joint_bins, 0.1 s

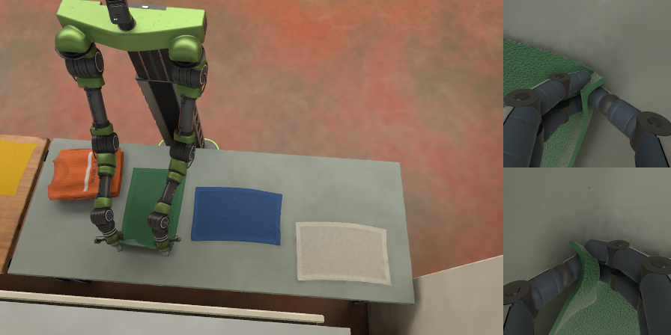R joints -8 29 55 17 -44 153, 707 -117 833, 5 0 -100, -89 -44 -4, 0, tips 0 -5 141, 12 6 144, -12 8 145. L joints -12 30 54 -22 -45 -147, 709 123 833, 5 0 -100, 98 20 5, 0, tips 0 6 145, 12 -5 147, -12 -5 147. Torso joints 693. Base. Camera 1009 542 2599, -40 -2 -91, -9 100 2

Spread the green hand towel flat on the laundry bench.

128 129 127 128 129 128 0 128 128 128 128 128 128 128 128 128 128 128 128 128 128 128 0 128 128 128 128 128 128 128 128 128 128 128 128 128
